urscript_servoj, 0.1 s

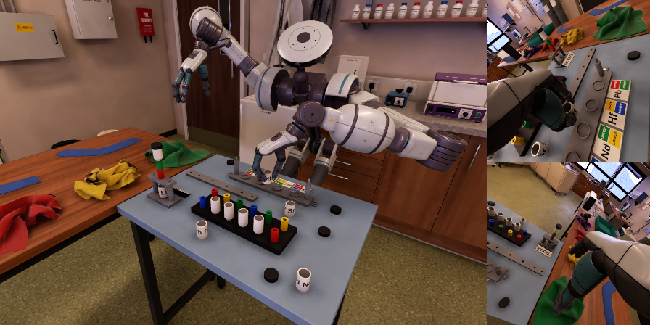R joints 20 134 37 119 102 -57 58, 658 -218 1152, 0 0 -100, 100 0 0, 119, tips 21 -14 152, 30 130 154, 6 130 155. L joints 111 58 -66 122 77 -69 21, 678 142 925, 2 -1 -100, -74 68 -2, 21, tips 22 -37 153, 33 -79 154, 9 -76 154. Torso joints 286. Camera 1387 544 1374, -73 -52 -45, -59 81 1
servoj([0.3523, 2.3435, 0.6374, 2.0850, 1.7869, -1.0005, 1.0122]) # right
rq_move(0) # right
set_thumb([0.021, -0.014, 0.152]) # right
set_index([0.030, 0.130, 0.154]) # right
set_middle([0.006, 0.130, 0.155]) # right
servoj([1.9439, 1.0130, -1.1438, 2.1309, 1.3381, -1.1967, 0.3596]) # left
rq_move(211) # left
set_thumb([0.022, -0.037, 0.153]) # left
set_index([0.033, -0.079, 0.154]) # left
set_middle([0.009, -0.076, 0.154]) # left
set_torso([0.286])

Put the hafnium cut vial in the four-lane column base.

servoj([0.3533, 2.3438, 0.6382, 2.0849, 1.7876, -1.0011, 1.0125]) # right
servoj([1.9361, 0.9783, -1.1551, 2.1771, 1.3001, -1.1994, 0.4100]) # left
rq_move(243) # left
set_thumb([0.023, -0.047, 0.151]) # left
set_index([0.032, -0.074, 0.153]) # left
set_middle([0.009, -0.071, 0.152]) # left
